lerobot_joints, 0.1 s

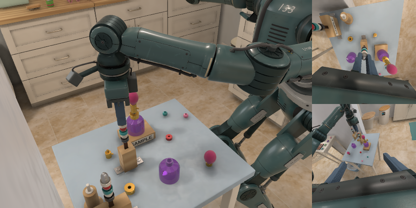R joints 73 56 -20 138 -83 85 38, 347 -134 357, 54 64 -55, 71 -69 -12, 110. L joints 96 24 -81 45 -95 102 21, 620 251 183, 0 1 -100, 0 -100 -1, 14. Torso joints 320. Base. Camera 606 738 590, -12 -78 -61, -99 17 -3
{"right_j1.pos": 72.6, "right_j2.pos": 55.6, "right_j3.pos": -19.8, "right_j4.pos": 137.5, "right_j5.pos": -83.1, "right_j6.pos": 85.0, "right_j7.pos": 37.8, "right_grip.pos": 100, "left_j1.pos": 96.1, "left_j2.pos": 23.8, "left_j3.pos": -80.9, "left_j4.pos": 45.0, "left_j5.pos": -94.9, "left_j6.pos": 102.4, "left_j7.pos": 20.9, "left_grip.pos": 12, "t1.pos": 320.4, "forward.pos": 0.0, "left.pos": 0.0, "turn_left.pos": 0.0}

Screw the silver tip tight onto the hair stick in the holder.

{"right_j1.pos": 72.6, "right_j2.pos": 55.6, "right_j3.pos": -19.8, "right_j4.pos": 137.5, "right_j5.pos": -83.1, "right_j6.pos": 85.0, "right_j7.pos": 37.8, "right_grip.pos": 100, "left_j1.pos": 96.3, "left_j2.pos": 23.7, "left_j3.pos": -81.5, "left_j4.pos": 44.8, "left_j5.pos": -94.6, "left_j6.pos": 102.4, "left_j7.pos": -6.1, "left_grip.pos": 8, "t1.pos": 320.5, "forward.pos": 0.0, "left.pos": -0.2, "turn_left.pos": 0.0}
